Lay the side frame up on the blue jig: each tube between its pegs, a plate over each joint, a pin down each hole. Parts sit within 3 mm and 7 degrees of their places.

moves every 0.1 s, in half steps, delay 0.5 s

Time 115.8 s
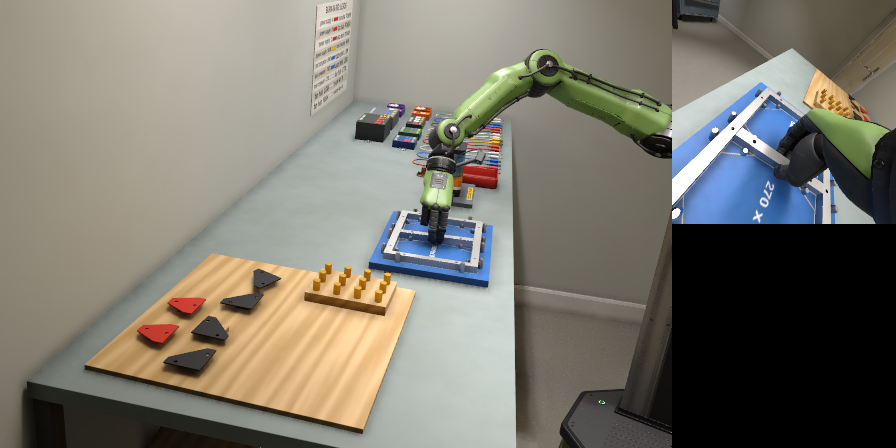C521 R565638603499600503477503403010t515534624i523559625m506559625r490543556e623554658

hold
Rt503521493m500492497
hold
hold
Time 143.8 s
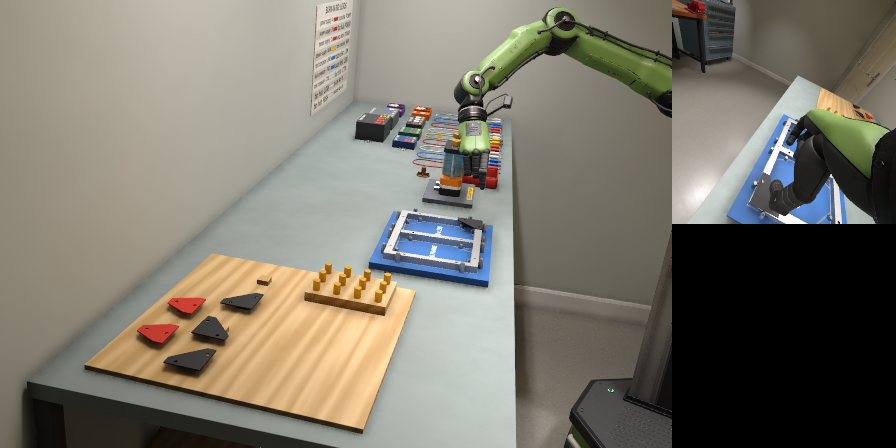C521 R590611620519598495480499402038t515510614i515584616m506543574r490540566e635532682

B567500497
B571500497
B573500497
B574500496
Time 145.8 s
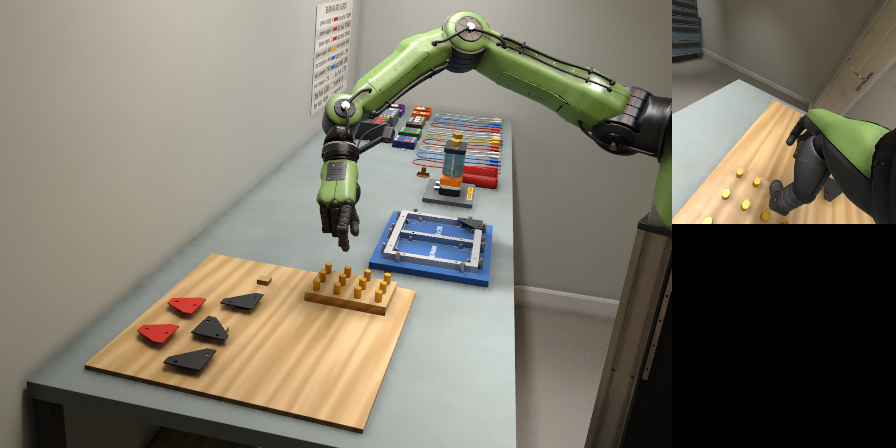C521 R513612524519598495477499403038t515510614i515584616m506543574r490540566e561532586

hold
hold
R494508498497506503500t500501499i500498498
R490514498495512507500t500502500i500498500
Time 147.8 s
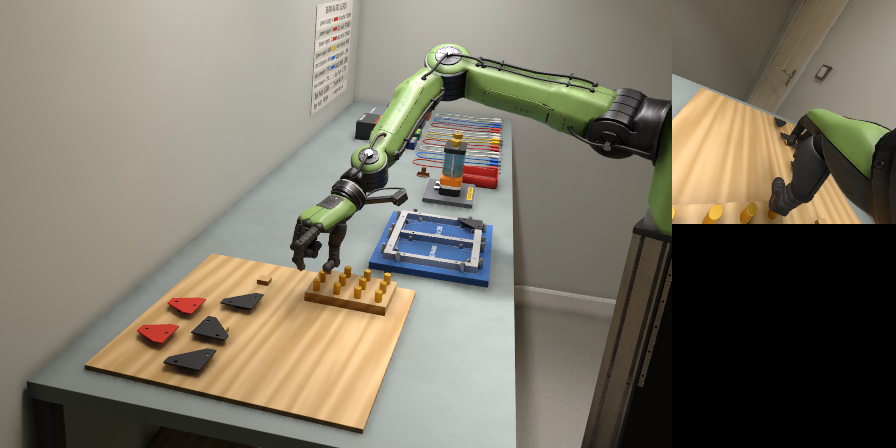C521 R499625522479594472436465432035t515513611i515582612m506543574r490540566e560550603

R494498510492534510500
R488498504493534506500
R479500493495536502500
R470500483495536496500
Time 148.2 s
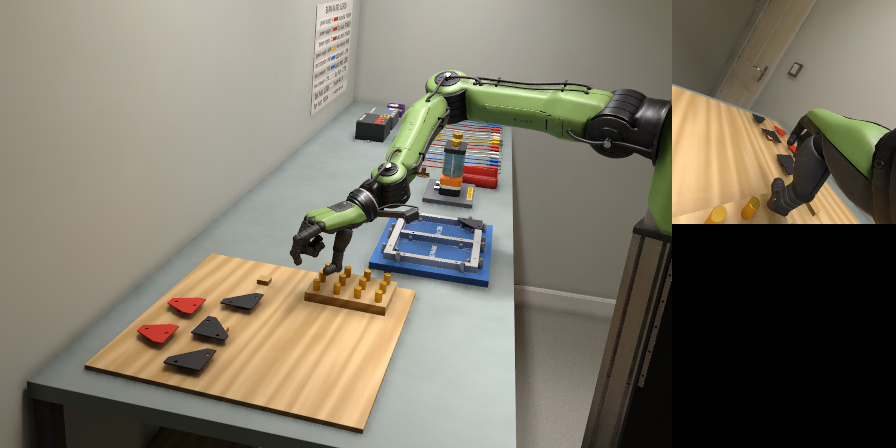C521 R498626526463588472426453451035t515512611i515582612m506543574r490540566e564565611

R460500477498534490500
R454500474498532484500
R450502475498528480500
R446502478497526477500
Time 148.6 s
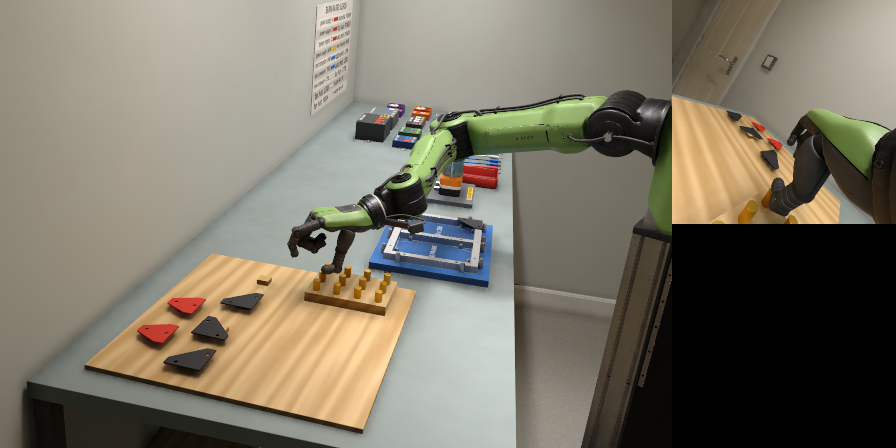C521 R496625528450584477421446473035t515512611i515582612m506543574r490540566e571588613

R443500481496524474500
R445502481496522472500
R448506485495520470500
R450512490494520472500
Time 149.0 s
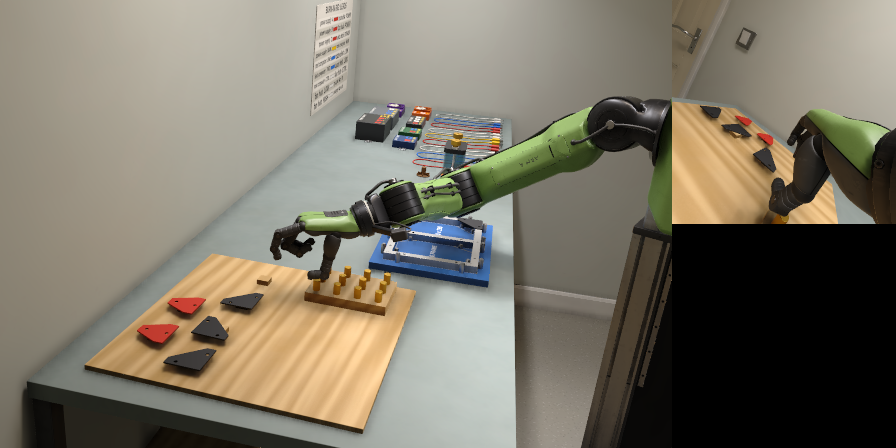C521 R489627524452587488413451495035t515512611i515582612m506543574r490540566e573612594

R457520495493518471500
R464528498493516471500
R477526499494512478500
R488522502495508485500
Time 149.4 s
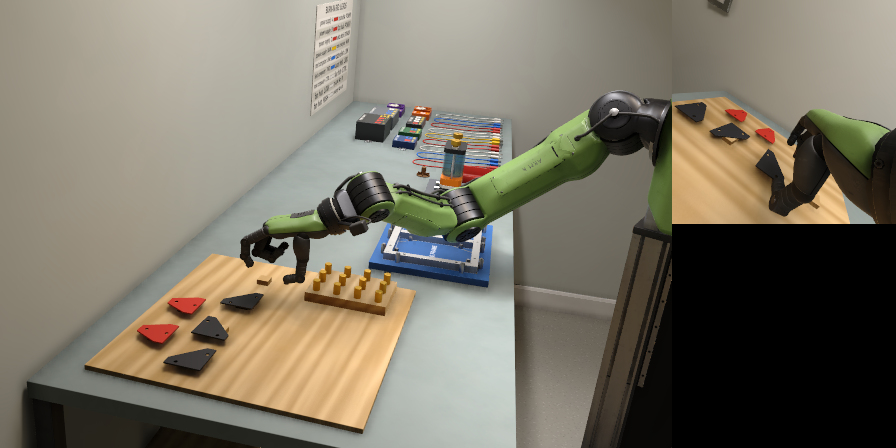C521 R478628520468594492406469511035t515512611i515582612m506543574r490540566e568613570

R497514503498506490500
R499508502
R500504500499502497500
hold
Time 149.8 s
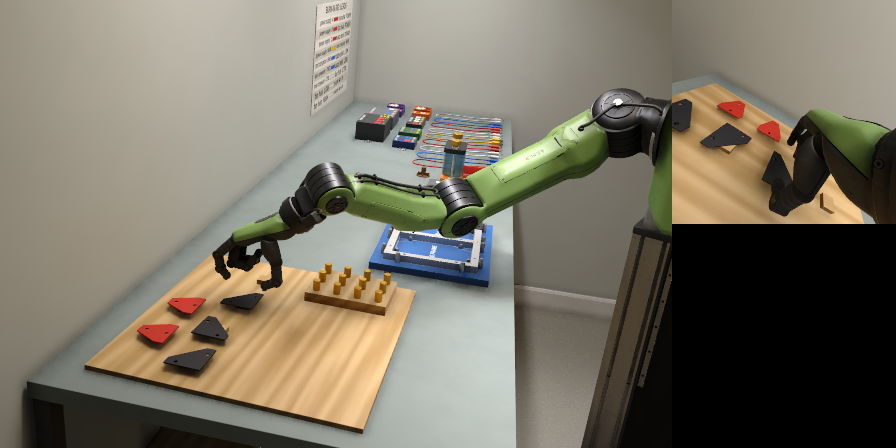C521 R470632517488599491404491525035t515512611i515582612m506543574r490540566e562602553

R500498500500500500500
hold
hold
hold
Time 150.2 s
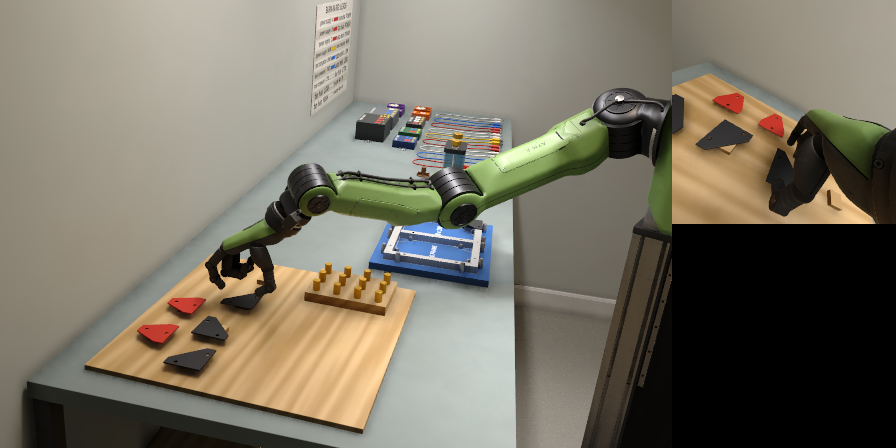C521 R468635517496599488404499529035t515512611i515582612m506543574r490540566e560597549

hold
hold
hold
R499500502
hold
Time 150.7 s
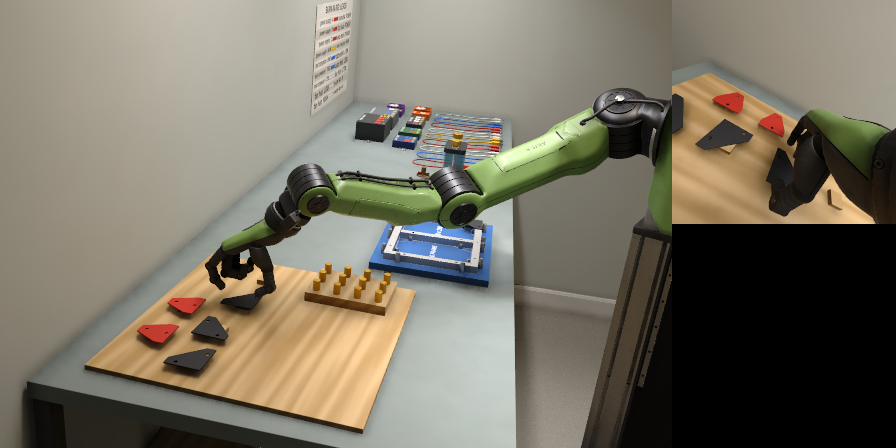C521 R468636517496599488404500529035t515512611i515582612m506543574r490540566e560597549

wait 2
R498510499
R496522498
R499526497
R499520497500500500500
R500512500500500500500
R500506500
hold
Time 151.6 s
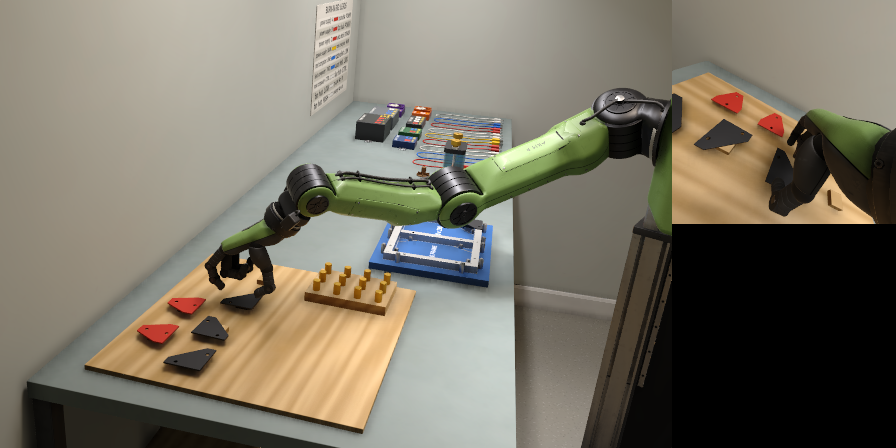C521 R468636518496599488404500529035t515512611i515582612m506543574r490540566e560597549

hold
Rt501504495i501496495
Rt500503500i500497500m500500499
Rt501503497i501498497m500501500
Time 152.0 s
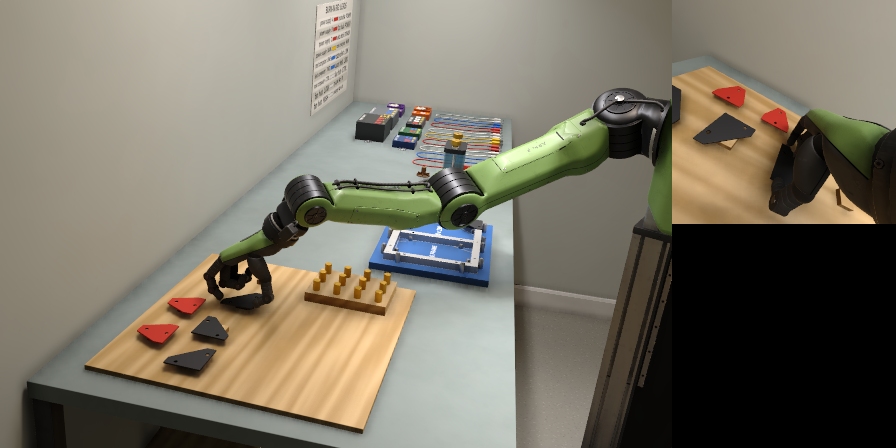C521 R468641517497599488404500529035t515512611i515582612m506543574r490540566e560597548

Rt499501501i500498500m500500499
Rt500503500i501495499m500500497r500500497
hold
Rt500504499m500500497r500500497
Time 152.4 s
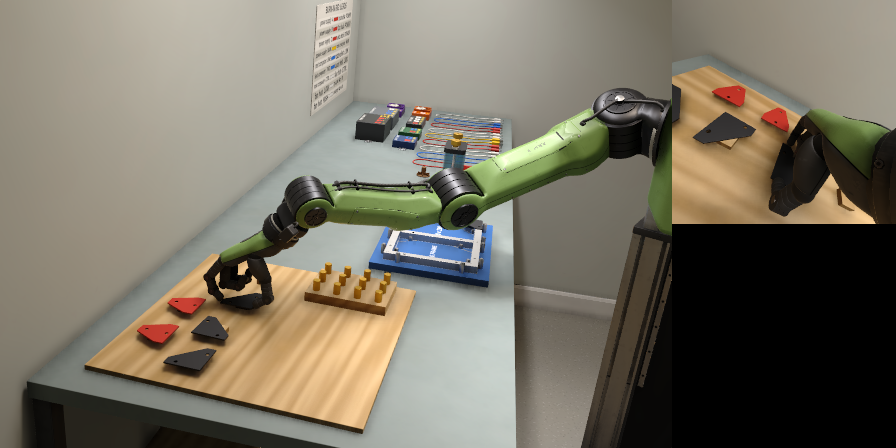C521 R468641517497599488404500529033t516513610i515580611m506543574r490540566e560597548

Rt500505499m500500497r500500497
Rm500500497
Ri500496499m500500497r500500497
R500498500
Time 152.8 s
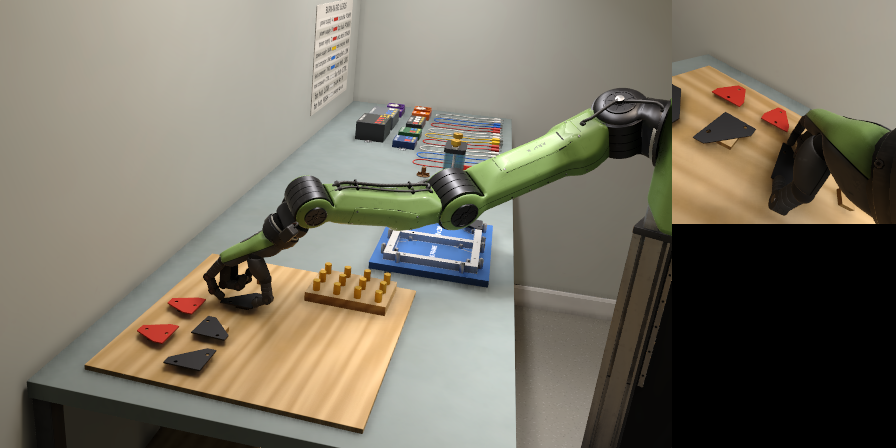C521 R468641517497599488404500529033t515514610i516579610m506544573r490540565e560597548

R500490500m500500497r500501498
R500480500
R500470500
R500466500m500501499r500501499
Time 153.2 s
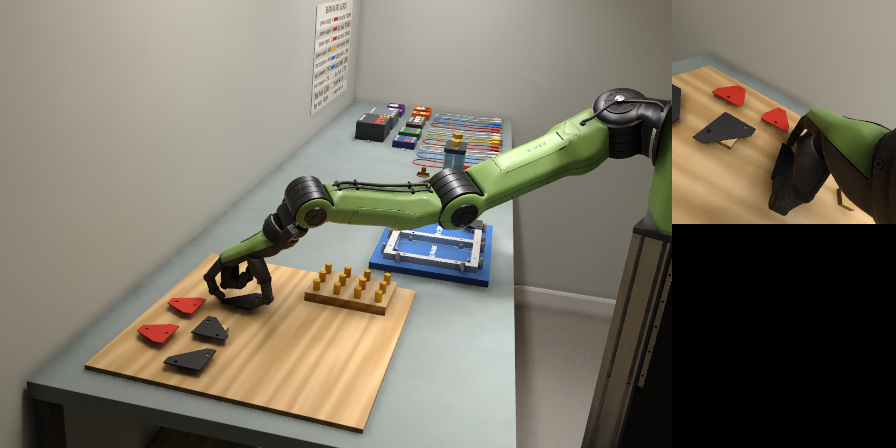C521 R468641517497599488404500529033t515514610i516579610m506544569r490541561e560597548

R501460498
R503460499
R502474501
R499490502
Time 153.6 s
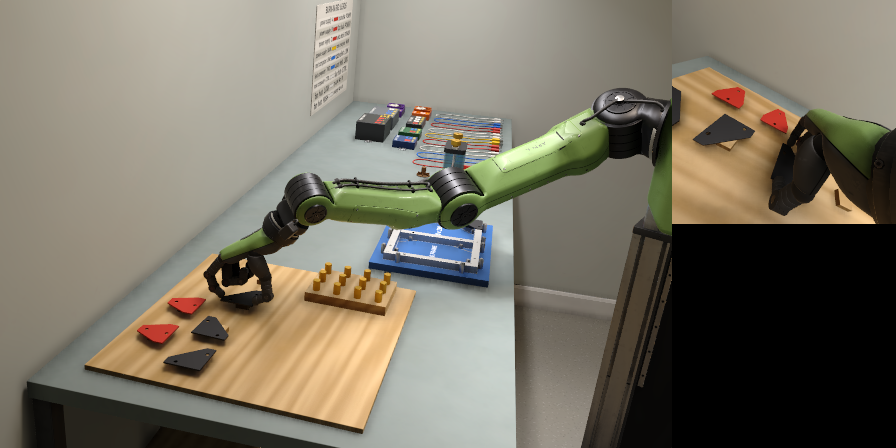C521 R468639517497599488404500529033t515514610i515579610m506544565r490541559e560597548

hold
R500500500500500500500
hold
R503500499
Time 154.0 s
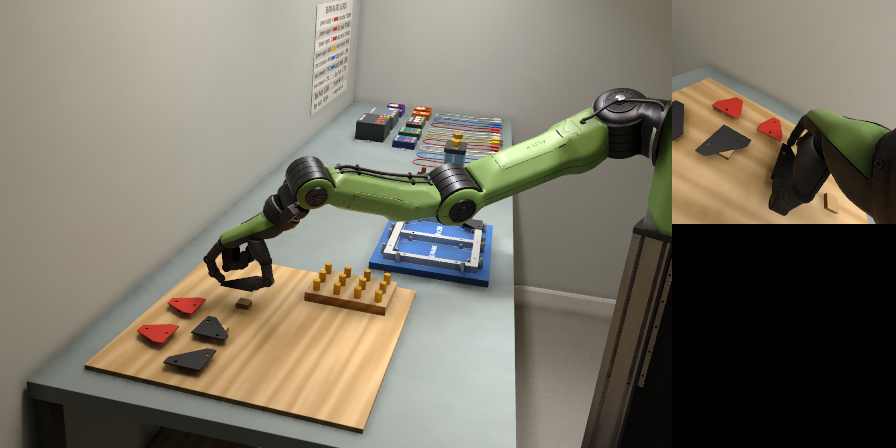C521 R468631517496599488404500529033t515514610i515579610m506545564r490542558e559595548

B496500501
R501500498 B489500505
B481500510
B473500515
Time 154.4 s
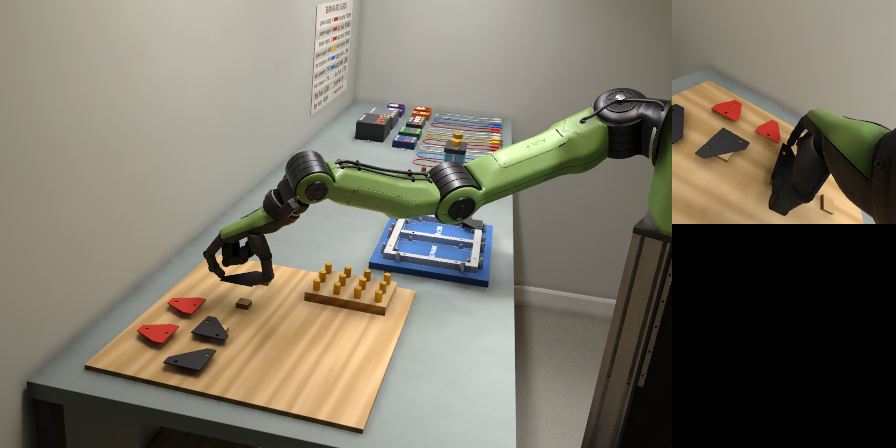C521 R467630517497599488404500529033t515514610i515579610m506545564r490542558e559595548

B465499519
B457499523
R503498499 B451499525
B446499527
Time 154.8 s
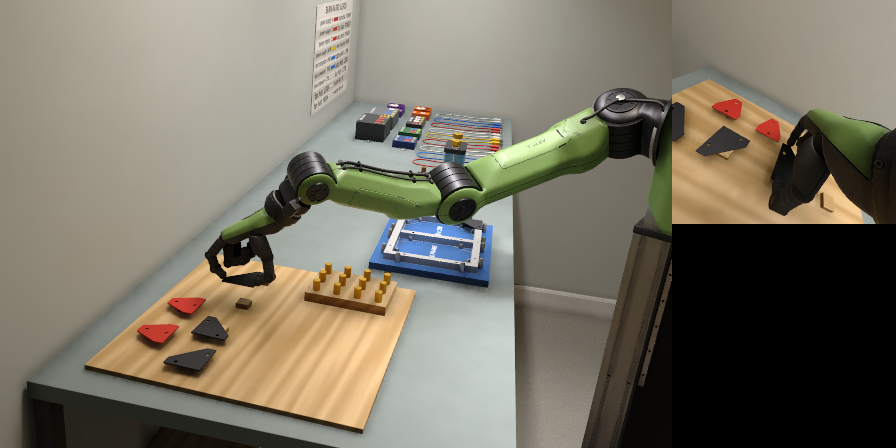C521 R469631518497599488404500529033t515514610i515579610m506545564r490542558e560595549

B440498531
B436498533
B432498534
B429498536
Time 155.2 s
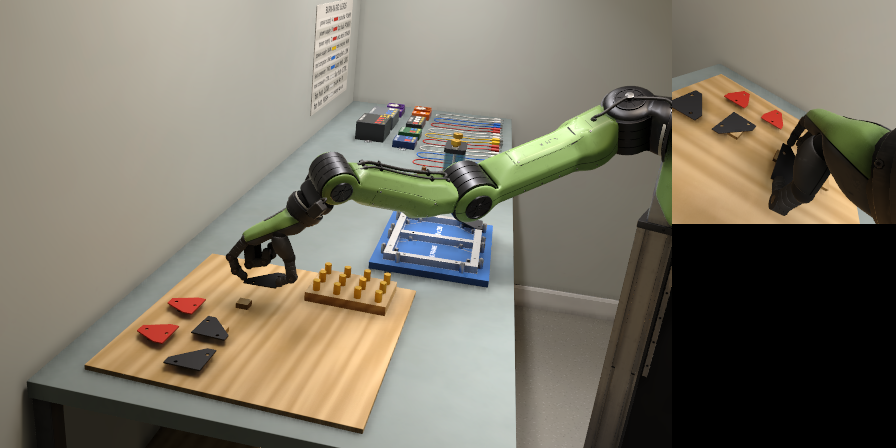C521 R479631517497599488403500524033t515514610i515579610m506545564r490542558e569595554

B427497538
B426497539
R501500498 B425497537
B425497536
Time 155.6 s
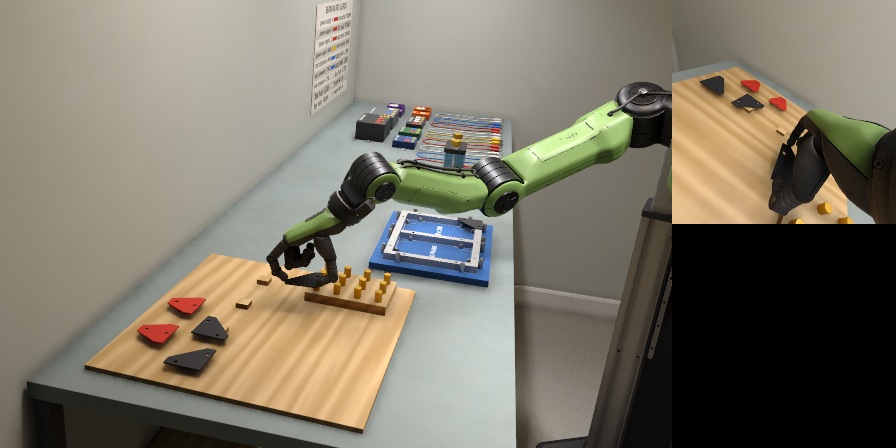C521 R497630520498599488401500515033t515514610i515579610m506545564r490542558e583595564

B427497536
B430498535
B434498533
B438498532
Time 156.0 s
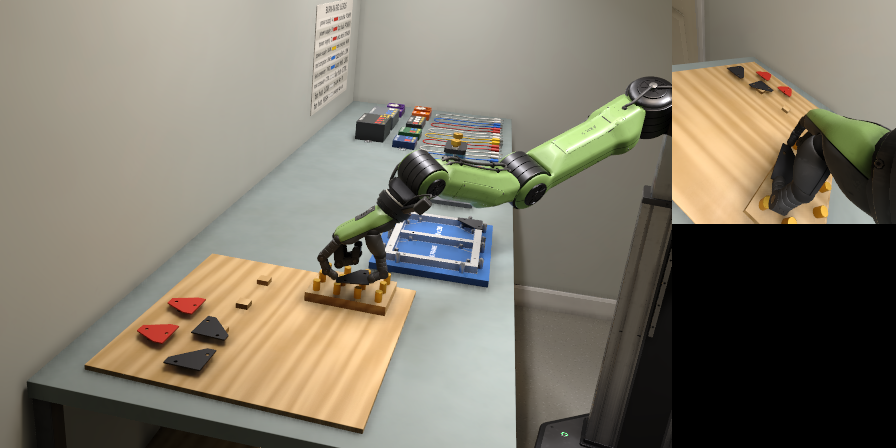C521 R519630525500599488400500504033t515514610i515579610m506545564r490542558e600595578

B442498530
B448498526
B454499523
B461499519
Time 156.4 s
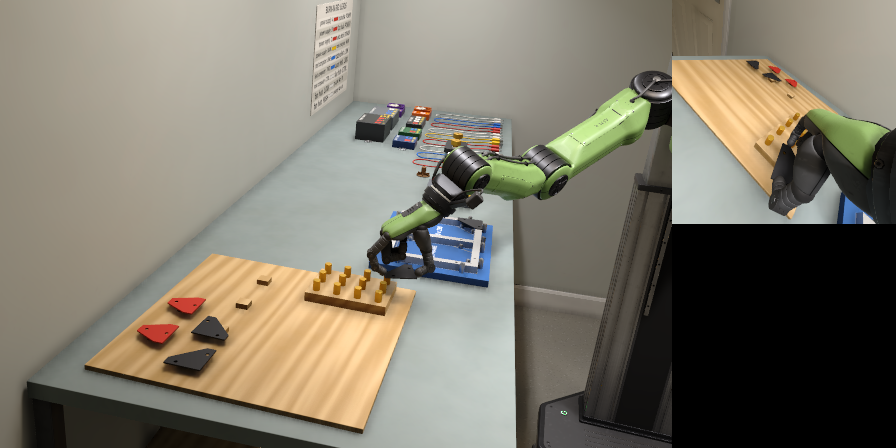C521 R540630533501599487400500494033t515514610i515579610m506545564r490542558e615595595

R496502498 B468499515
R498500499 B476499512
B484499507
B492500503
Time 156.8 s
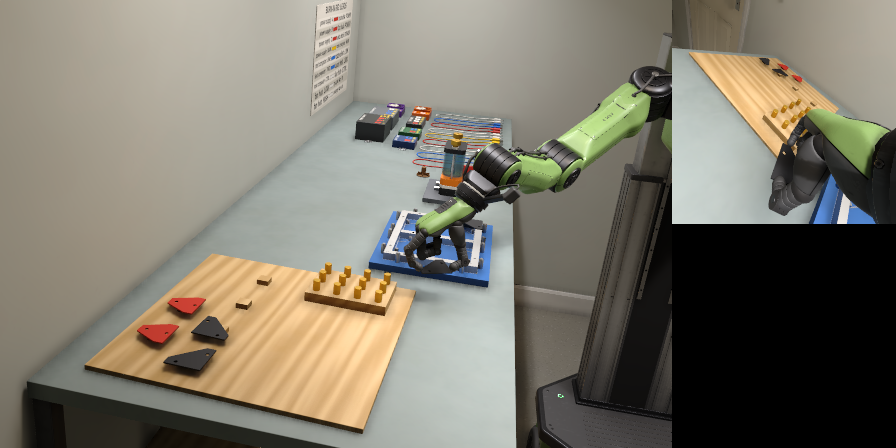C521 R557630541502599488401500485033t515514610i515579610m506545564r490542558e625595609

hold
hold
hold
hold
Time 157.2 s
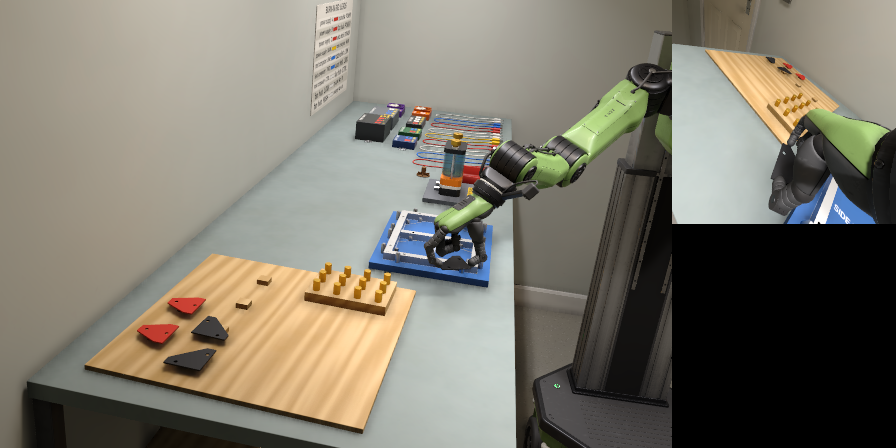C521 R565630546503599488402500480033t515514610i515579610m506545564r490542558e631595617

hold
hold
hold
hold
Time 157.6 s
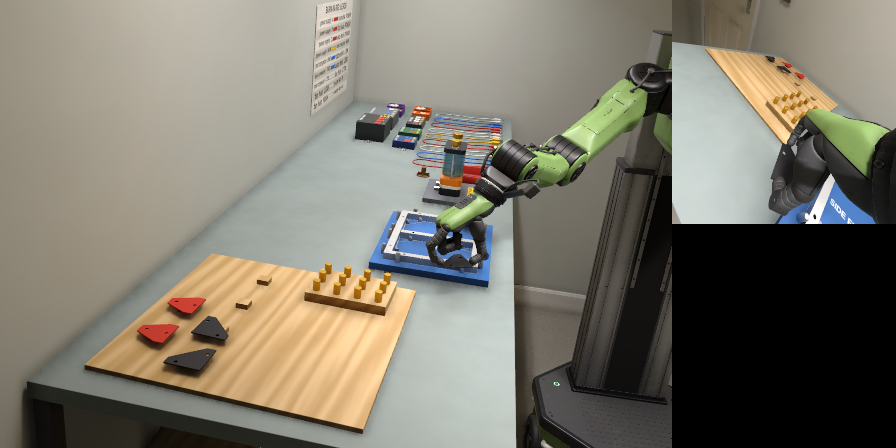C521 R566630548503599488402500480033t515514610i515579610m506545564r490542558e631595619

hold
R502500510500506500500
R505500519498512499500
R510500532498520499500
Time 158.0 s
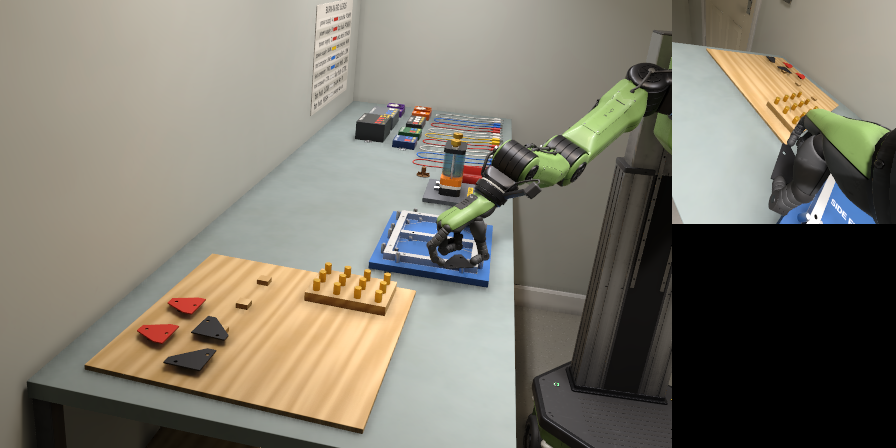C521 R566630547503599488402500480033t515514610i515579610m506545564r490542558e631595619

R513498542496526498500
R517500548496530498500
R520500552496530498500
R521498554498532499500
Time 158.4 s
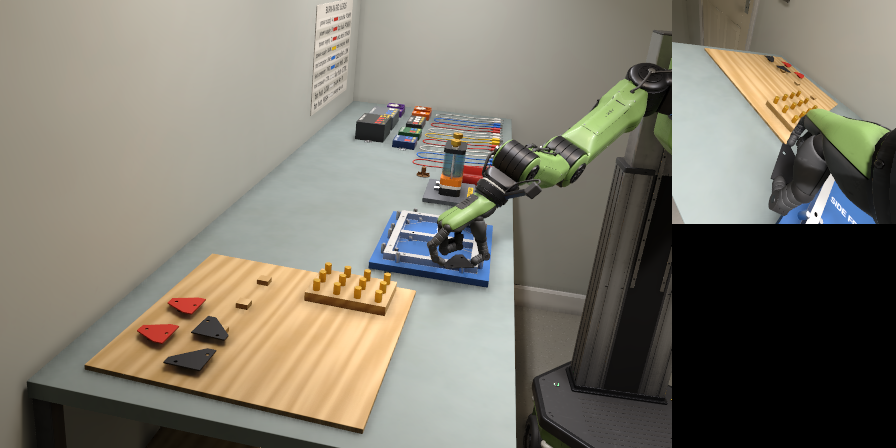C521 R567630548503599488402500482033t515514610i515579610m506545564r490542558e631595619

R522498552498532499500
R517504542498526499500
R513510531498518499500
R508512518500512500500
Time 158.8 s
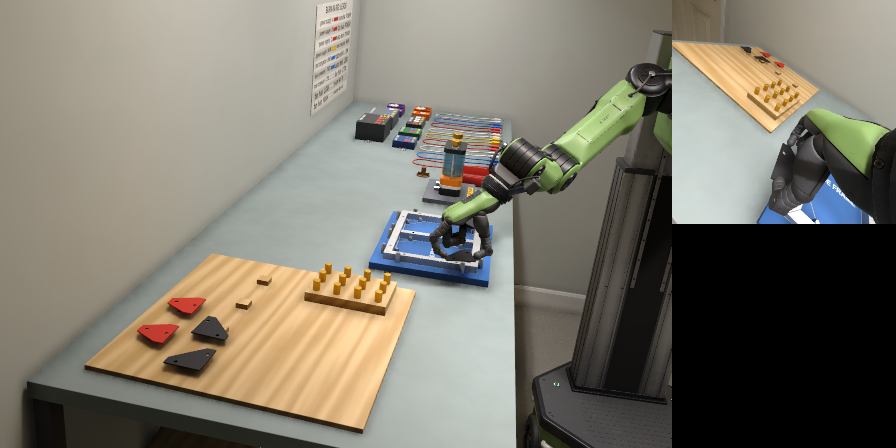C521 R570630557500599485400501501033t515514610i515579610m506545564r490542558e630602626

R505512509500506500500
R503508503
hold
hold
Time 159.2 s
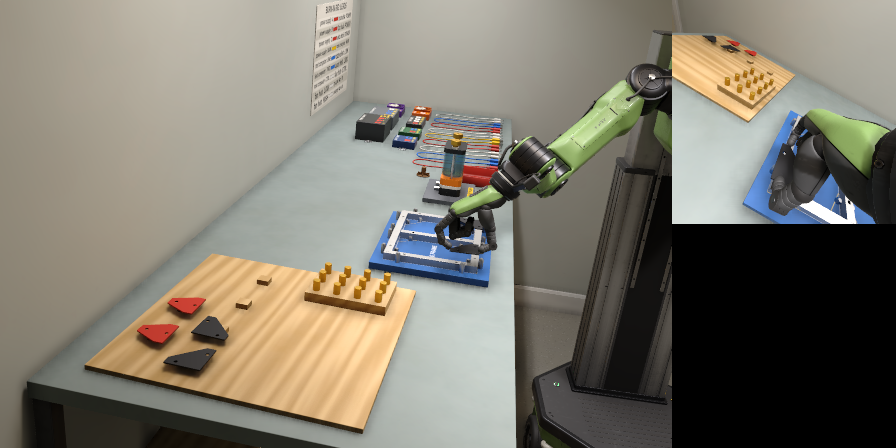C521 R573631567497598483402501521033t515514610i515579610m506545564r490542558e629607634

hold
hold
Rt501505500
hold
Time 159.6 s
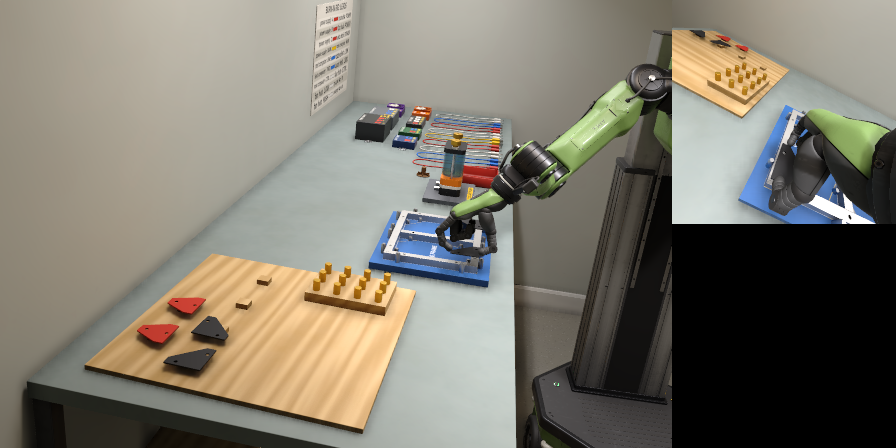C521 R574633568496598483403501525033t515514610i515579610m506545564r490542558e629609636

hold
R500508500
R499516502
R501520503
R502518501
R501514498
R500508500
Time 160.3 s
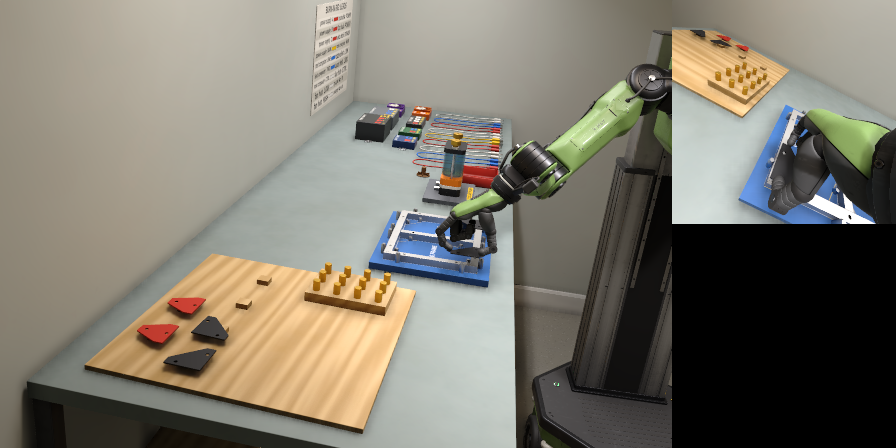C521 R574633568497598483403501525033t516514610i515579610m506545564r490542558e629609636

hold
R500500500
hold
hold
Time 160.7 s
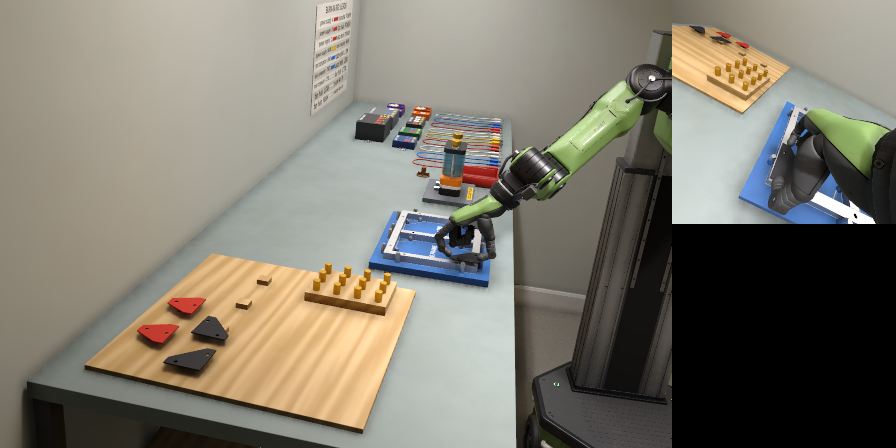C521 R574636569497598483403501525033t516514610i515579610m506545564r490542558e629610637

R501496498t500502499i500498499
R501492498t501500500i500499500
R501484498500500500500t500498503i500501503
R500478500t500498504i500503505
R500470500t500498504m500499502r500499502
R500468500t499498502i500503502m500499505r500499505
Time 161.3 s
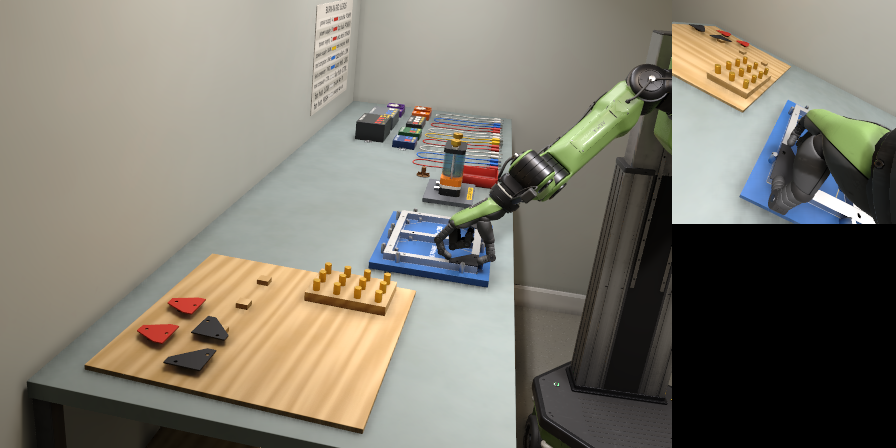C521 R574637569497598483403501525033t516514610i515579610m506545564r490542558e629610637

R500478500m500500506r500499505
Rm500500506r500499505
Rm500500505
Rr500499503
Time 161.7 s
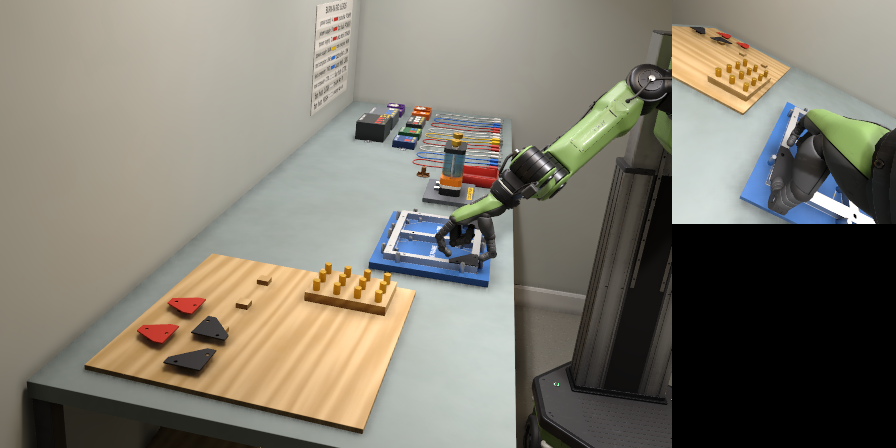C521 R574635568497598483403501525035t516512613i515581613m506545564r490542558e629609636

hold
Rr500500501 B503500499
B510500497
B517500494
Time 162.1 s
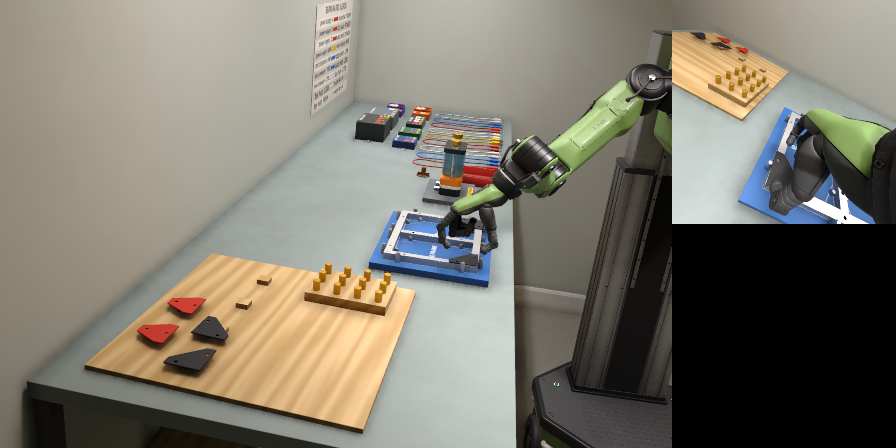C521 R574630568497598483403501525038t515511615i515583615m506544571r490541563e628608635

B524500491
B531500489
B538500487
B544499485
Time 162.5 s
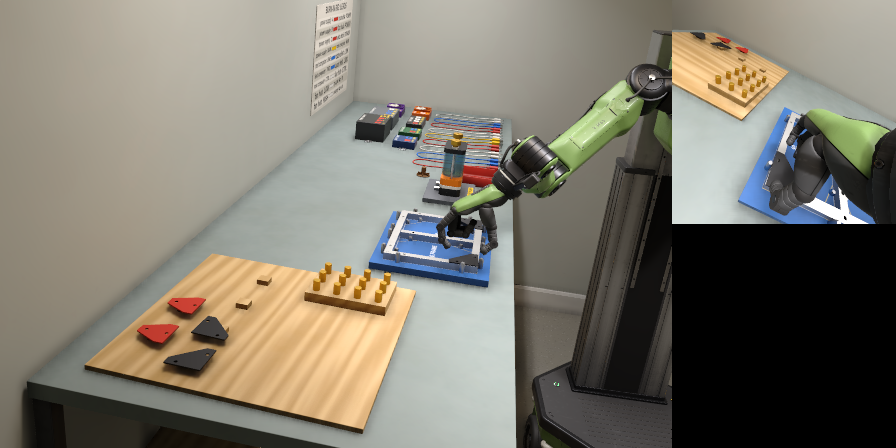C521 R574630568497598483403501525038t515510615i515583615m506544574r490540566e628608635

B549499483
B555499482
B559499482
B564499479
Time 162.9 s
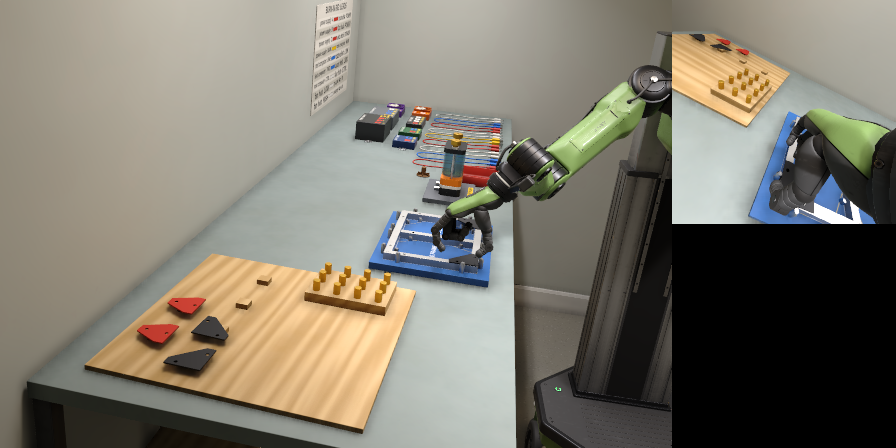C521 R570630563496598483404501527038t515510615i515583615m506544574r490540566e626608628

R500500500 B567499477
B571498476
B573498475
B575498475
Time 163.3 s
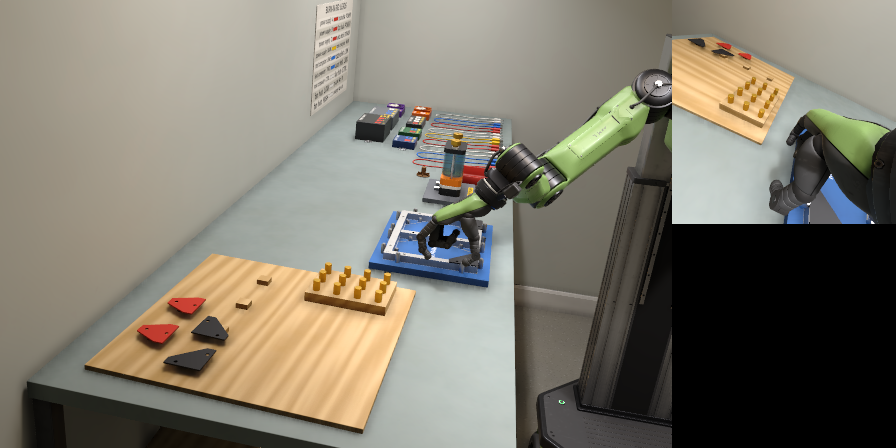C521 R561630551495598483405501532038t515510615i515583615m506544574r490540566e620608614

B576498476
B576498475
B575498475
R499500502 B574498475
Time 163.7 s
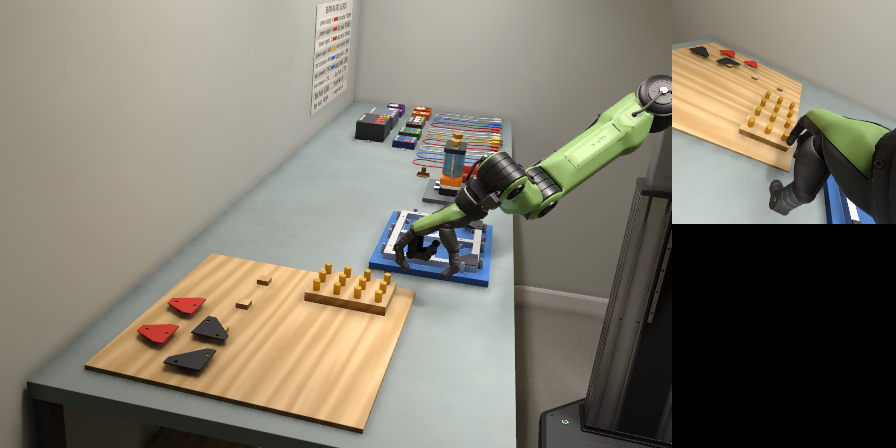C521 R548630536494598483407501538038t515510615i515583615m506544574r490540566e610608594

B573498476
B571499477
R500500500500500500500 B567499478
B563499479
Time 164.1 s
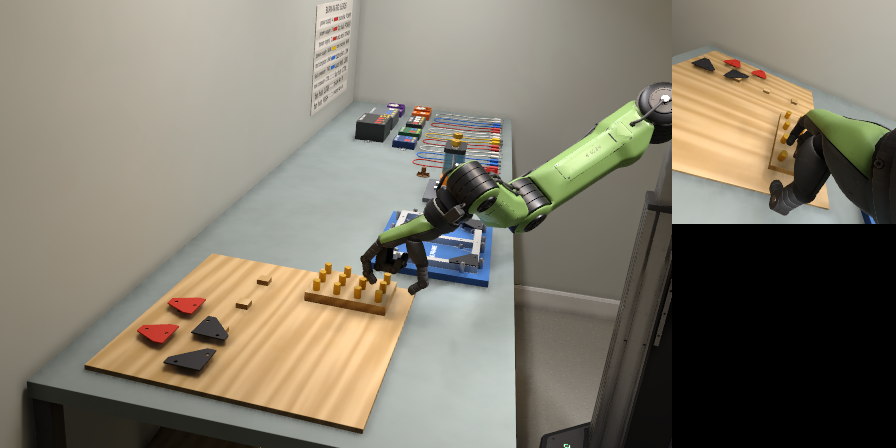C521 R531630519493598484410501545038t515510615i515583615m506544574r490540566e598608573

B559499479
B555499481
R503500499 B550499483
B544499486
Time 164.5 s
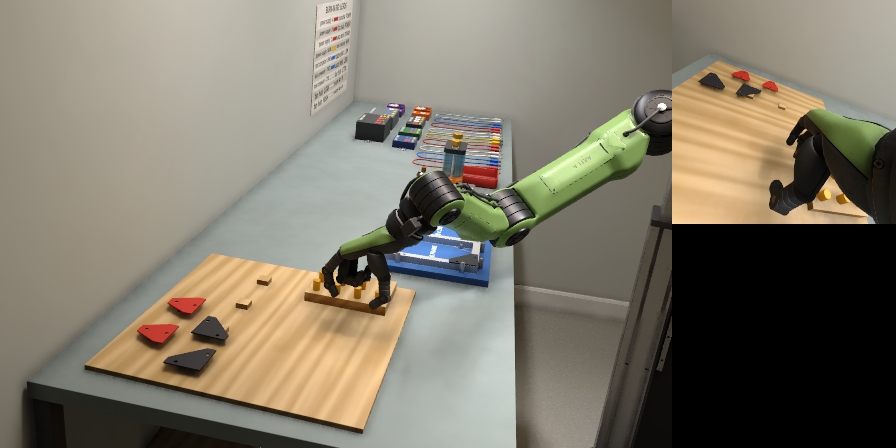C521 R514630504492598485414501551038t515510615i515583615m506544574r490540566e585608553

B537499488
B531499490
R501498503 B524500493
B517500496
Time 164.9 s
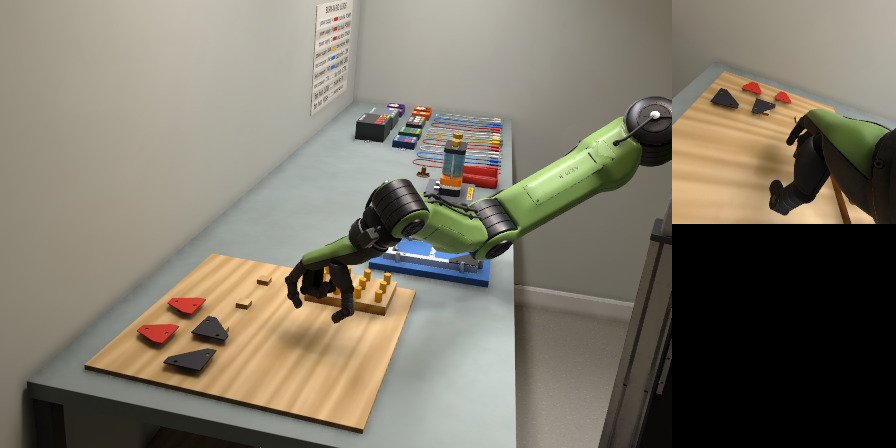C521 R500630493491598485417501556038t515510615i515583615m506544574r490540566e573608538

B509500497
B503500494
B500500484
B500500470
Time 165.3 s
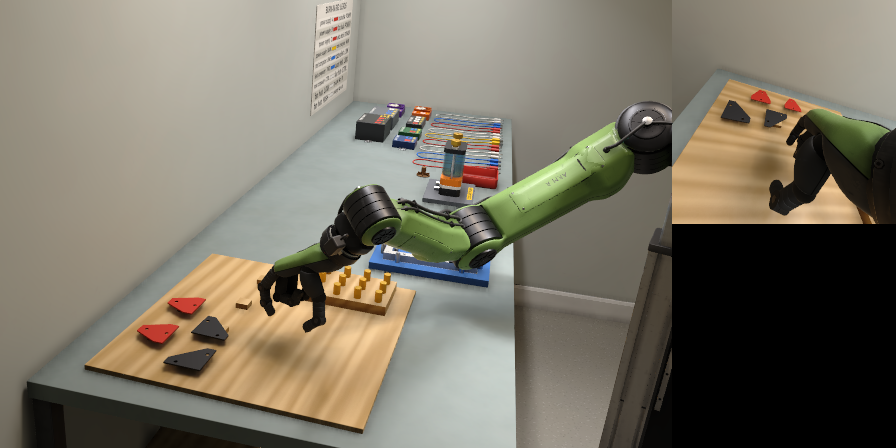C521 R490630486491598485419501559038t515510615i515583615m506544574r490540566e565608528

R499500502 B500500464
R497500501 B500500472
hold
R502498496
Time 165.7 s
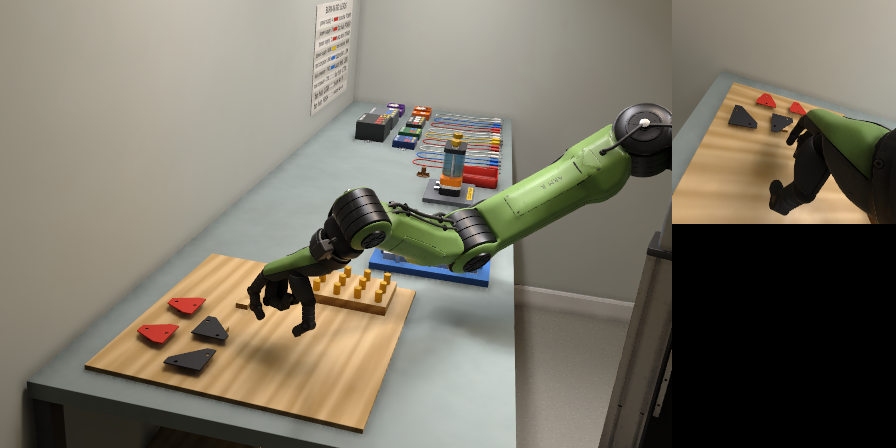C521 R487631483490598486420501560038t515510615i515583615m506544574r490540566e563608525

hold
hold
hold
hold
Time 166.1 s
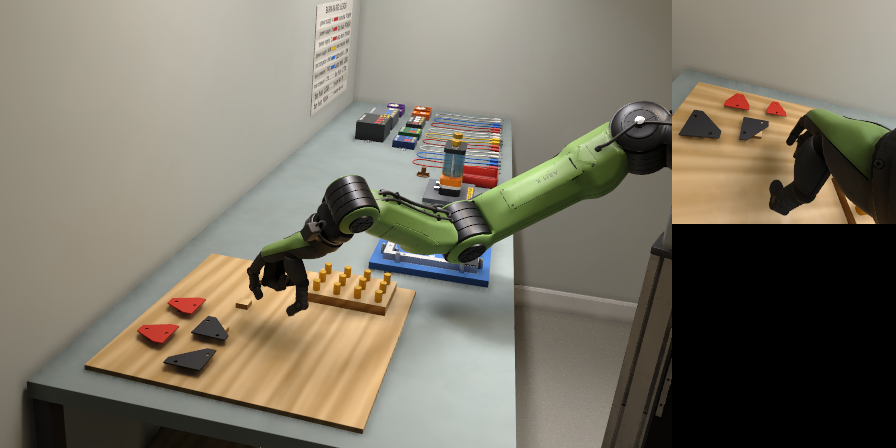C521 R484630500489598486425501566038t515510615i515583615m506544574r490540566e563608535

hold
R487500495500494500500t500502497i500498497
R470498490500488500500t500503500i500496500
R453498483500480500500t500501497i500499498
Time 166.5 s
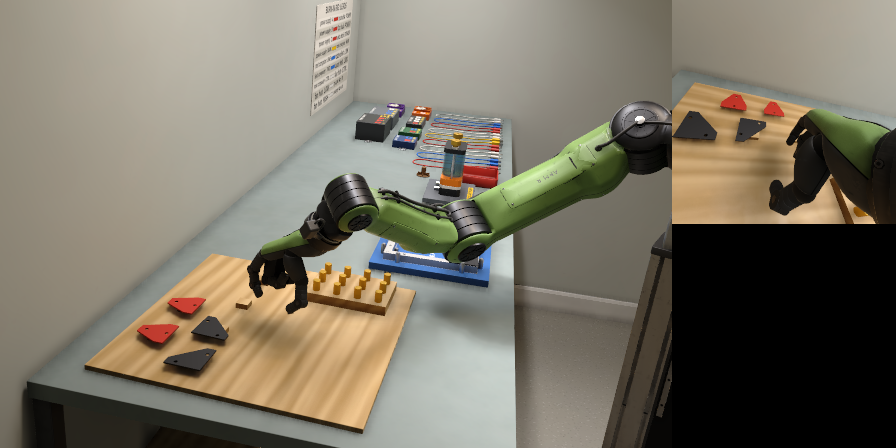C521 R484630500489598486425501566038t515510615i515583615m506544574r490540566e563608535

R442498478500474500500t500504499i500496499r500500499
R436498476500470500500t500499498i500501498r499500500
R435498475500470500500t500499499r500500501
R440508477501470503500r500500501
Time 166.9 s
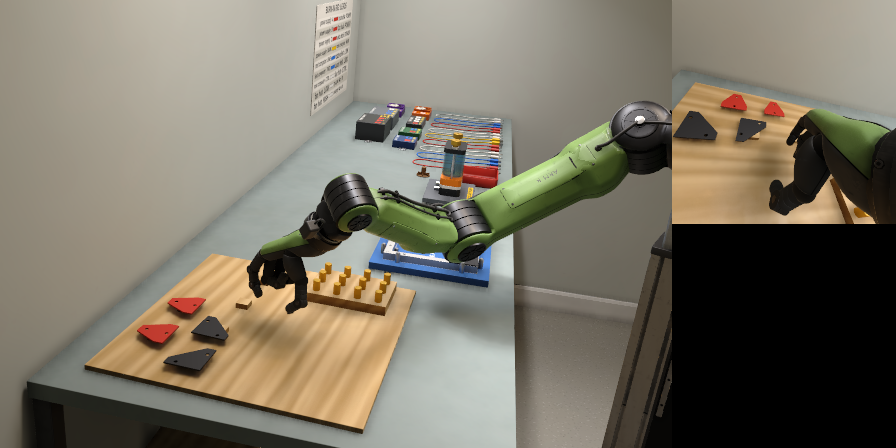C521 R483630500489598486424501565037t515511614i515583615m506544574r490540566e563607534

R448516478501472503500
R466524484501478503500
R480524490501486503500
R489520495499492502500
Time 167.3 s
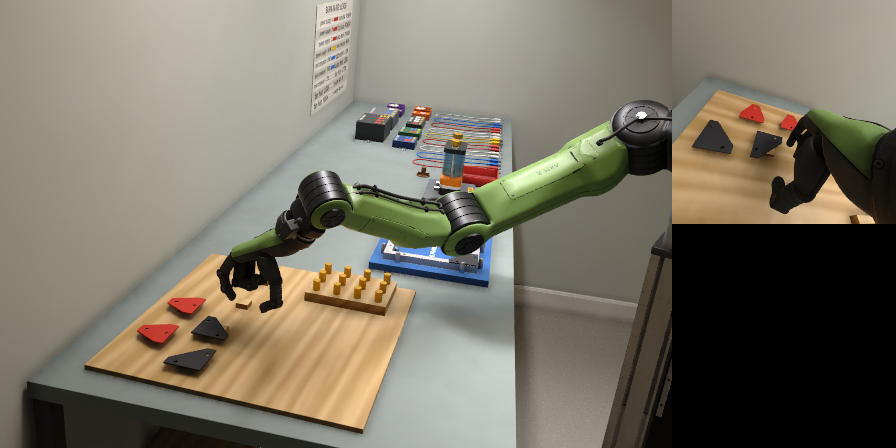C521 R472630496493599485414501552032t515514612i515579613m506544574r490540566e559601527

R493510497499496502500
hold
R500502500
R500500500500500500500
